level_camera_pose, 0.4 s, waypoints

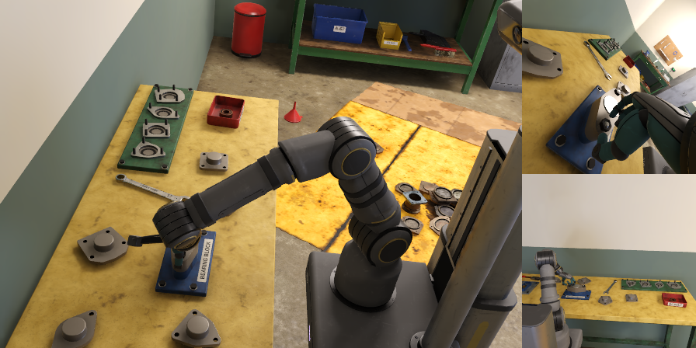R -78 768 765, 0 100 4, 11 -4 99, 19, tips 14 17 91, 14 62 91, 6 37 62. Base. Camera 836, 6 58 81, 99 -11 0
R480692441500600504511496599019t500500500i500500500m500500500 B500500500

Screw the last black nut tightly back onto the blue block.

R482680441500600504496496600055t499473513i498525513
